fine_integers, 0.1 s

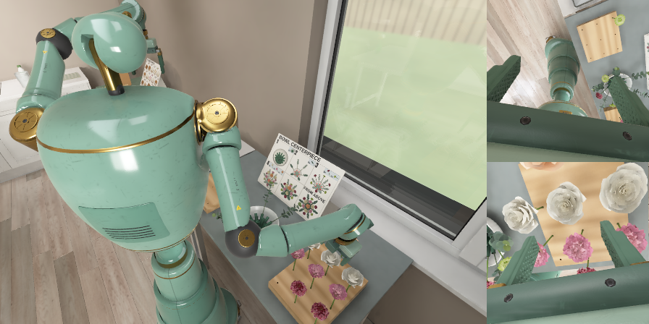R -130 -583 1073, 20 -3 -98, -84 -53 -16, 77. L 486 69 1493, 0 0 -100, 0 -100 0, 110. Base. Camera -597 -294 1816, 79 -1 -61, -4 -100 -3
-13025,-58284,107298,-26637,14879,-2920,7687,48557,6857,149325,-31411,-4,49,11000,0,0,0

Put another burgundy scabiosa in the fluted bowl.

-18074,-56344,105472,-27728,14855,-1764,7687,48588,6834,149331,-31413,-6,52,11000,1,-4,0
